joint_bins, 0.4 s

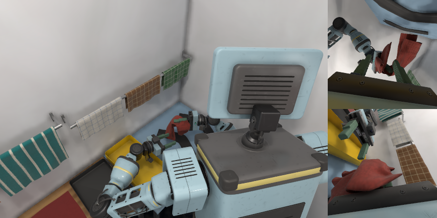R joints 47 2 -36 97 75 -50 49, 474 143 244, 16 98 -8, 11 6 99, 5. L joints 18 59 -20 117 134 -38 101, 404 190 187, 32 -94 -13, 94 33 -9, 60. Torso joints 464. Base. Camera -265 391 1099, 70 -17 -70, -21 -98 2

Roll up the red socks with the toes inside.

128 125 132 132 143 138 85 11 127 128 129 128 128 128 126 139 128 128 128 128
